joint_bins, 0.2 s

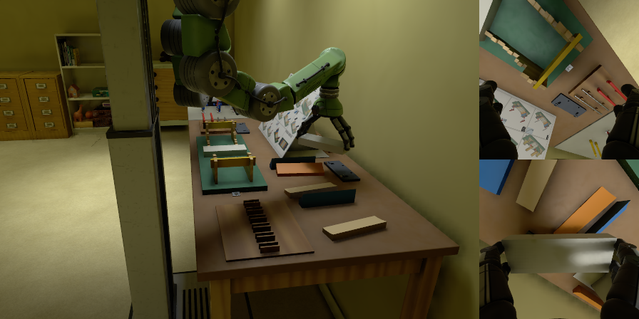R joints -29 0 49 63 123 145 20, 470 21 897, 0 0 -100, -66 75 0, 126, tips 18 -86 139, 18 87 138, -18 87 139, -18 -87 138. L joints 66 -52 55 117 55 -141 -61, 178 417 927, 7 16 -98, -65 76 8, 126, tips 18 96 132, 18 -96 133, -18 -96 132, -18 96 133. Torso joints 739. Base. Camera 34 -981 1259, 14 92 -37, 99 -15 0

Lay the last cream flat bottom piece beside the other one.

128 127 129 128 128 128 128 255 128 128 128 128 128 128 128 128 128 128 128 128 129 128 128 128 128 128 127 255 128 128 128 128 128 128 128 128 128 128 128 128 128 127 128 128
